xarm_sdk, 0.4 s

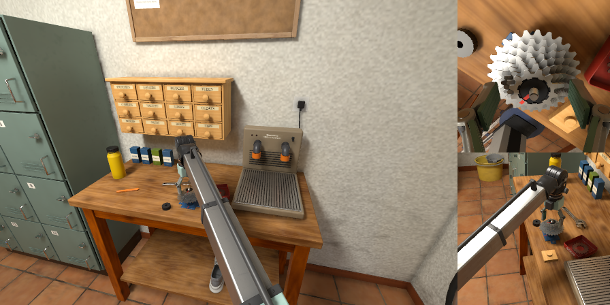R 732 533 88, 0 0 -100, 71 -70 0, 76. Base. Camera 45 190 606, 89 20 -41, 22 -98 0
arm.set_servo_cartesian([732.0, 533.3, 87.9, -179.8, -0.2, 45.3])
arm.set_gripper_position(673)
base.move(0.0, 0.0, 0.0)

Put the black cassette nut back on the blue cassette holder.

arm.set_servo_cartesian([702.6, 566.4, 115.1, -182.4, -8.0, 61.8])
base.move(-0.2, 0.0, 0.0)
